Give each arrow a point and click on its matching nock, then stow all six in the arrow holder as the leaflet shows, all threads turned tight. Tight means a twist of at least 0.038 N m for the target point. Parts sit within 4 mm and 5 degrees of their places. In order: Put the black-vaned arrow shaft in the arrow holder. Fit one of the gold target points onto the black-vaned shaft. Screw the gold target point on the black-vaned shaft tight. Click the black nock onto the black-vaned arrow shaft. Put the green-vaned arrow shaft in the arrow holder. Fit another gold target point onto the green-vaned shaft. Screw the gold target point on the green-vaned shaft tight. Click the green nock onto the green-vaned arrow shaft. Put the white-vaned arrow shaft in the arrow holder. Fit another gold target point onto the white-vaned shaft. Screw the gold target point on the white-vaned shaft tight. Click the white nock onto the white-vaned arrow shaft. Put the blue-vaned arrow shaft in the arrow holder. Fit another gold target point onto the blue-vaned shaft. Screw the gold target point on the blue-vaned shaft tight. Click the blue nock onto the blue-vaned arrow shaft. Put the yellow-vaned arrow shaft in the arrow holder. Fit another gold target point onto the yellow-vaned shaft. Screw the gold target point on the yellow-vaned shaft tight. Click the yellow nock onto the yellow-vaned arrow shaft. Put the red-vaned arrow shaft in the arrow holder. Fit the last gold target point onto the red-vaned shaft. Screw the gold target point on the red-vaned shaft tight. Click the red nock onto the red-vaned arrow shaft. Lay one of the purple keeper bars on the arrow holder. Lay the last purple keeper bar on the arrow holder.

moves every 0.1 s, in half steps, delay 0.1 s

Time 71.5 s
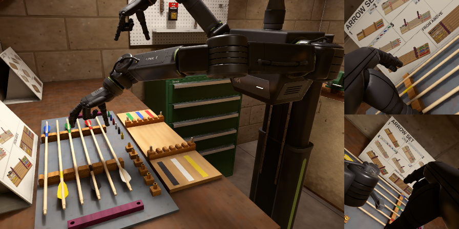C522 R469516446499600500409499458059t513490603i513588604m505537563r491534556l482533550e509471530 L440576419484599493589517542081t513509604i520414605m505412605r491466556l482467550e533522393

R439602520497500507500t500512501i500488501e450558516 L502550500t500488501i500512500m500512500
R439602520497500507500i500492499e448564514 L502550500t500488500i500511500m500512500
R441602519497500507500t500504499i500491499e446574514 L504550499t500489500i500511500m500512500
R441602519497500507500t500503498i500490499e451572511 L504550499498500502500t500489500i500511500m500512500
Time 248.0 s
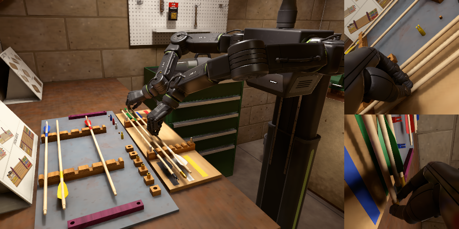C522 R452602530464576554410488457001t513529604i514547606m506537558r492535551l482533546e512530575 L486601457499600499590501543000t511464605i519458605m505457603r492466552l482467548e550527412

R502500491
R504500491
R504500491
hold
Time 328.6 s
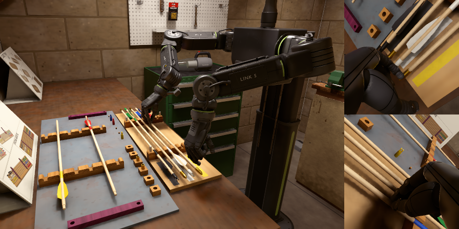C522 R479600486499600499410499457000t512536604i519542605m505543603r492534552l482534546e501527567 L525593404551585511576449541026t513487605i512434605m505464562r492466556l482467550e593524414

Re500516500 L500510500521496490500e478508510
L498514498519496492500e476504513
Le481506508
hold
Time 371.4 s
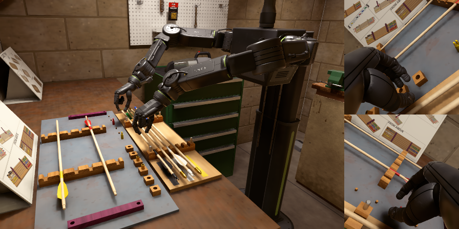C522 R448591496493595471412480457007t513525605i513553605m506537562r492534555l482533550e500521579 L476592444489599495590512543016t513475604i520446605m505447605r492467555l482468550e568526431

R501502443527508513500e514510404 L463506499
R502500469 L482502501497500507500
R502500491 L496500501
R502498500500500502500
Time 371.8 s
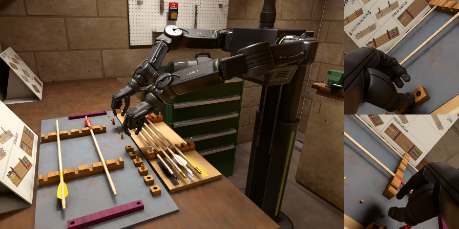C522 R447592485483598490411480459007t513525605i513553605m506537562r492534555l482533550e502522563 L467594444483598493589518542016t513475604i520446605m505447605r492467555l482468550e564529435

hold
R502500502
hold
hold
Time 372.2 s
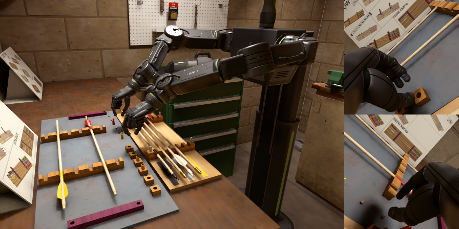C522 R447592484482598491411480459007t513525605i513553605m506537562r492534555l482533550e502522562 L467594444482598492589520542016t513475604i520446605m505447605r492467555l482468550e564529435

R505498505 L502500502
R507498507
hold
hold
hold
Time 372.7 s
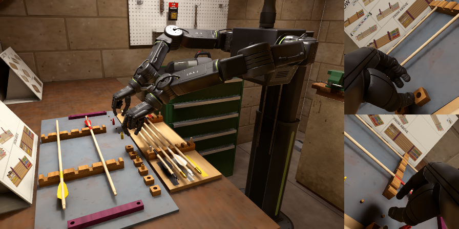C522 R448592484482598491411480459007t513525605i513553605m506537562r492534555l482533550e502522563 L467594444482598492589520542016t513475604i520446605m505447605r492467555l482468550e564529435

hold
B502500500
B508502500
L502500502 B517504500
B526506500
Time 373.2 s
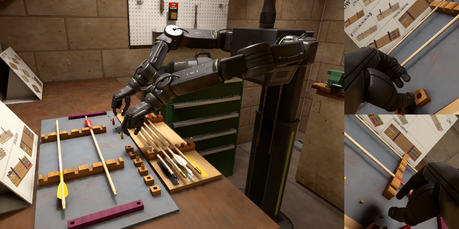C522 R447592484482598491411479459007t513525605i513553605m506537562r492534555l482533550e501522562 L467594444482598492588520542016t513475604i520446605m505447605r492467555l482468550e563530434

B534507500
B541509500
B545510500
B548511500
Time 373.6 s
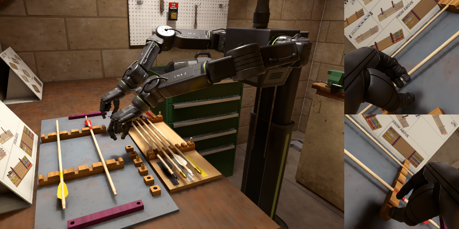C522 R436592475482598491411480458007t513525605i513553605m506537562r492534555l482533550e490523553 L455594435482598492589520542016t513475604i520446605m505447605r492467555l482468550e552530426

B548511500
B547510500
B544509500
B540509500
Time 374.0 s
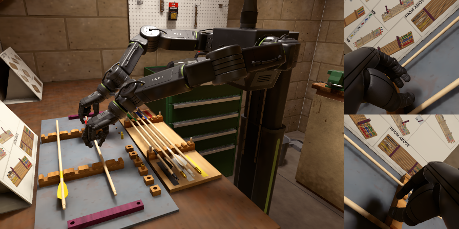C522 R421592464482598491411480459007t513525605i513553605m506537562r492534555l482533550e474522541 L441594423482598492589520542016t513475604i520446605m505447605r492467555l482468550e536530413

B533508500
B525506500
B517503500
hold
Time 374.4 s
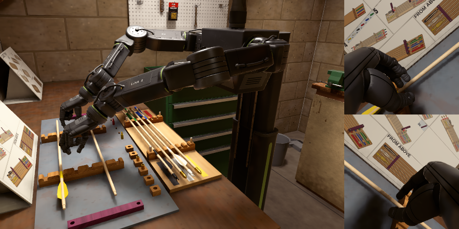C522 R408592453482598491411480458007t513525605i513553605m506537562r492534555l482533550e462522532 L427594412482598492589520542016t513475604i520446605m505447605r492467555l482468550e525529403

hold
hold
hold
hold
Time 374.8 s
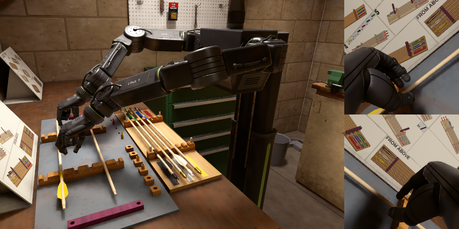C522 R406592452482598491411480459007t513525605i513553605m506537562r492534555l482533550e460522531 L426594412482598492589520542016t513475604i520446605m505447605r492467555l482468550e523529402

hold
hold
hold
hold
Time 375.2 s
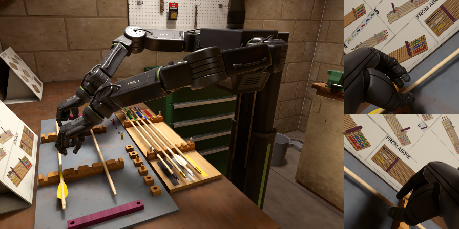C522 R406592452482598491411480459007t513525605i513553605m506537562r492534555l482533550e461522531 L425594411482598492589520542016t513475604i520446605m505447605r492467555l482468550e523530403

R484516493 L482512493
R464534484 L462526483
R456544482500500502500 L456538480498500502500
R463544485e511566461 L464538484
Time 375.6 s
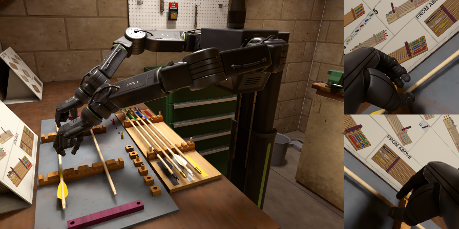C522 R404594451482598491411480458007t513525605i513553605m506537562r492534555l482533550e461525528 L423596410482598492589520542016t513475604i520446605m505447605r492467555l482468550e521532405

R480540492e510562478 L480536492
R493536497e508562486 L493532497
R500526502 L502522500
hold
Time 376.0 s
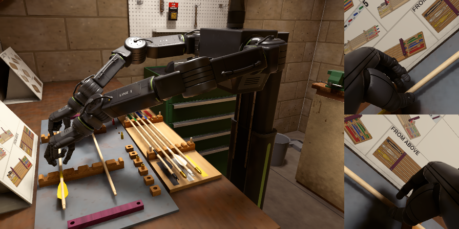C522 R399601449481598491411480458007t513525605i513553605m506537562r492534555l482533550e462534524 L418602408481598491588521542016t513475604i520446605m505447605r492467555l482468550e518537410

hold
hold
hold
hold
hold
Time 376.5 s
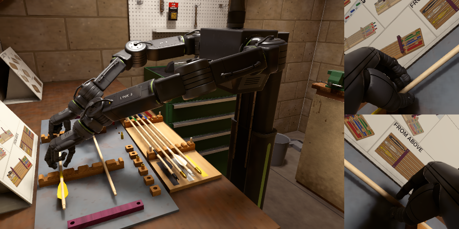C522 R399604449481598491411479458007t513525605i513553605m506537562r492534555l482533550e463537524 L418604408481598491588521542016t513475604i520446605m505447605r492467555l482468550e517538411

hold
R502496502 L505496503
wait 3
R504498501 L502500500
R504500501
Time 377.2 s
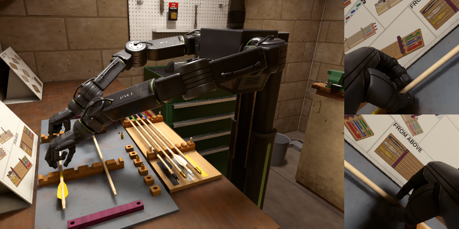C522 R399603449481598491411479458007t513525605i513553605m506537562r492534555l482533550e463537524 L418604408481598491588521542016t513475604i520446605m505447605r492467555l482468550e518538411

hold
L502500502
Rt500504500i500498500 Lt500497500i500503500m500503500
Rt500506500i501495500 Lt500495500i500505500m500505500
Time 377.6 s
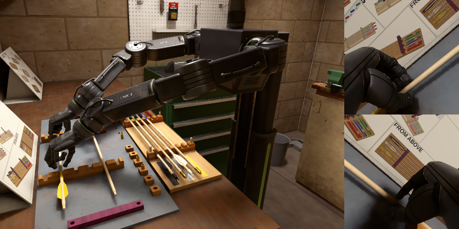C522 R399604449481598491411479458007t513525605i513553605m506537562r492534555l482533550e463537524 L418604408481598491588521542016t513475604i520446605m505447605r492467555l482468550e517539411

Li500506500m500505500
Rt500505500i501495500 Lt500495500i499506500m500505500
Rt500502500i500495500 Lt500499500i499506500m500505500
Ri500497500 Lt500501500
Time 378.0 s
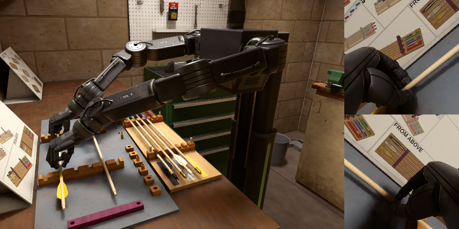C522 R399604449481598491411479458000t513530605i514549606m506537562r492534555l482533550e463537524 L418604408481598491588521542006t513471605i520452606m505452606r492467555l482468550e517539411

Rt500505498i500497498m500500499r500500499l501500499 Lt500496499i500502499m500502499l501499499
Rm500500498r500500498 Lm500500499r500499498l501499498
R502496502t500507498i500496498m500500497l500500498 L504494501
R504476501r500500498 L504476501l500500498
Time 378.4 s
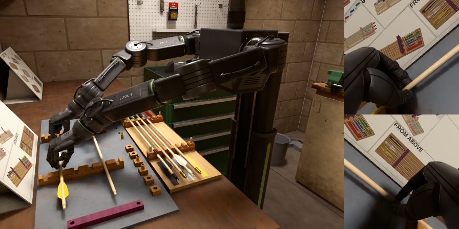C522 R399604449481598491411479458000t513531605i513548605m506537561r492534554l482533549e463537524 L418604408481598491588521542005t513471605i520453606m505453606r492466554l482467549e517539411

R505456503 L505454503r499500499
R513436516 L513436516i499502499m500502499
R525430534 L525428534e512446477
R542434559500500498500 L542434559502500498500
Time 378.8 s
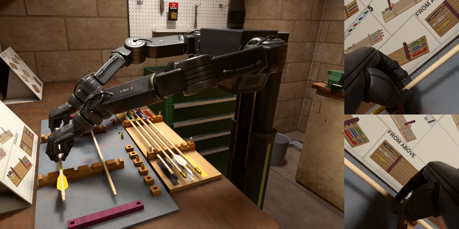C522 R399597450481598491412479459000t512532605i513548605m506537559r492534553l482533548e462534526 L418597409481598491588521542005t513470605i520453606m505453605r491466553l482467547e518535409

R556448583e484442601 L558448583
R568468601501498496500 L570468599t500498499i500502500m500501500r500500499
R573486608 L573484606
R576496610 L573494608502500498500
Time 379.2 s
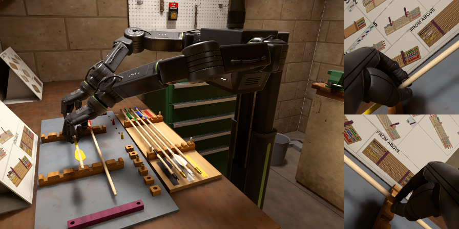C522 R407589461481598491412479458000t512532605i513548605m506537559r492534553l482533548e459524542 L426589420481598491588521542000t513467604i520455605m505454605r491466553l482467547e521526404

R573498608501500496500 L575500608501500496500e495490507
R573500608e518490608 L575500608e485492517
R576500610503500495500e524490605 L576500610501500496500e484488523
R576500610e533496608 L576500612e476480533
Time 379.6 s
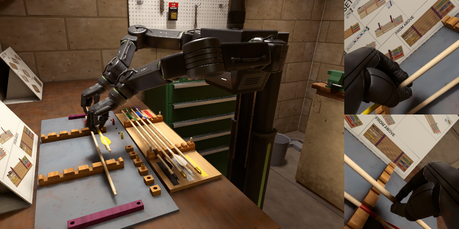C522 R420588481482598491412480458000t512532605i513548605m506537559r492534553l482533548e460522563 L439589440482598491589519542000t513466603i520456605m505455605r491466552l482467547e521524404

R573500604e538502603 L573500604e471474542
R553500574 L553500574502498498500e478478535
L530500539
hold
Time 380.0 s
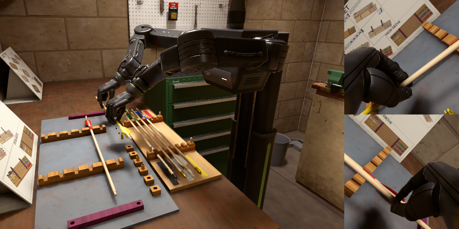C522 R431588497483598492411481458000t512532605i513548605m506537559r492534553l482533548e466522580 L450588456483598492588519543000t513466603i520456605m505455605r491466552l482467547e517521410

R504500499502500498500
hold
Lt500499501i500502500m500504500r500500503l500500503
hold
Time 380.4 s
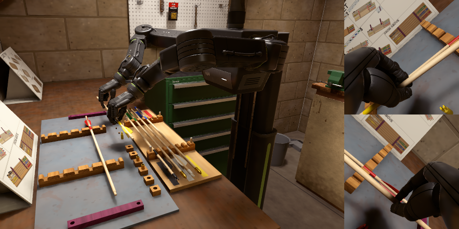C522 R431589497484598493411482458000t512532605i513548605m506537559r492534553l482533548e466522581 L450589457484598492588518543000t513466603i520456605m505455605r491466552l482467547e517520411

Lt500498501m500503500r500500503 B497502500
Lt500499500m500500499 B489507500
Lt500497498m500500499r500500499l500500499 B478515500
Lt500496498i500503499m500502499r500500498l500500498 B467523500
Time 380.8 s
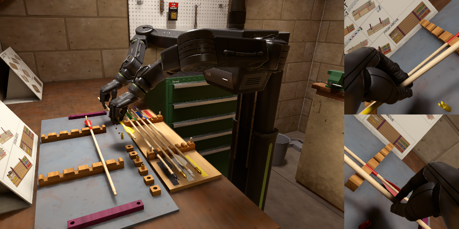C522 R433589497485599492411483458000t512532605i513548605m506537559r492534553l482533548e469522581 L453589457485598492589517543000t513466605i520457605m505458605r491466555l482467550e519520411

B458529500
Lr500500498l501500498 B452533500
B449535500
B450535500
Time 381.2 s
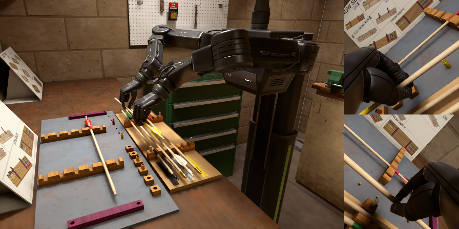C522 R457588493484598492411482458000t512532605i513548605m506537559r492534553l482533548e489522578 L476588453484598492588518543000t513466604i521458605m505458605r491466553l482467548e539520407

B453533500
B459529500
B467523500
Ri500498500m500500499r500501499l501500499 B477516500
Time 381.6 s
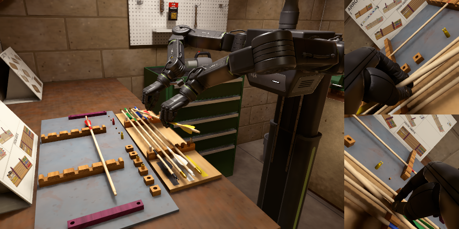C522 R480588490484598493411482458000t513535604i514545604m506537559r492534553l482533548e512522574 L499589449484598492588518543000t513466604i520458605m505458605r492466552l482467547e563520404

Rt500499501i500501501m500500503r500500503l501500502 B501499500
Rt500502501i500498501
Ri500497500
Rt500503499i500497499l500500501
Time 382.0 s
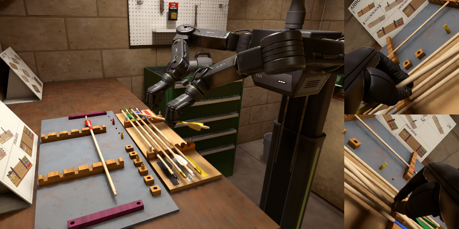C522 R480589490484598493411483458000t512535605i514546606m506536562r492534555l483533549e516522573 L499589449484598492588518543000t513466604i520458605m505458605r492466552l482467547e566520403

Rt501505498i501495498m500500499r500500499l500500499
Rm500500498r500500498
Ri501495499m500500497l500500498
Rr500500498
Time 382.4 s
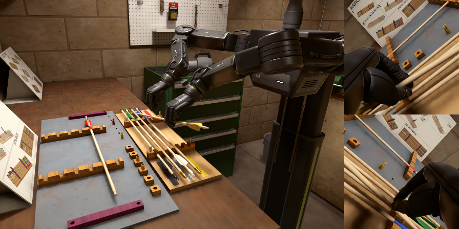C522 R482588489484598492411482458000t513536604i514545605m506537561r492534554l482533549e516522574 L501588449483598492588518543000t513466604i520458605m505458605r492466552l482467547e567520403

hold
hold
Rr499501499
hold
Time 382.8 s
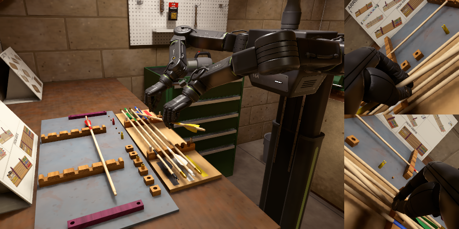C522 R480589490484598492411483458000t513535604i514544606m506537559r492534553l482533548e516522574 L499589449484598492588518543000t513466604i520458605m505458605r492466552l482467547e566520403

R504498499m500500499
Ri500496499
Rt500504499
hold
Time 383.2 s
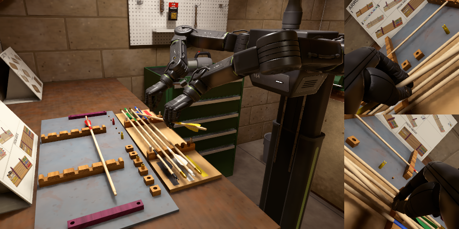C522 R480589490484598492411483458000t513535604i514545606m506537558r491534552l482533548e516522574 L500589449484598492588518543000t513466604i520458605m505458605r492466552l482467547e566520403

R502500498t500502499i500498499m500500501
R499502494t501496500i500504500m500500502r500500502l500500501
R494504491t500491499i499510500m500500504r500499503
R492506489t500491500i498513501l500500501
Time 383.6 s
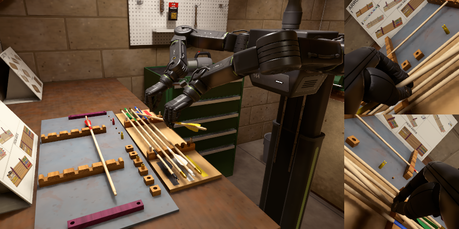C522 R480589489484598492411483458000t513532605i514544606m506536560r491534553l482533548e516522573 L500589449484598492588518543000t513466604i520458605m505458605r492466552l482467547e566520403

R492506491t500493500i499508499l500500501
R492508491l500500501
R495510493t500499500
R497516494
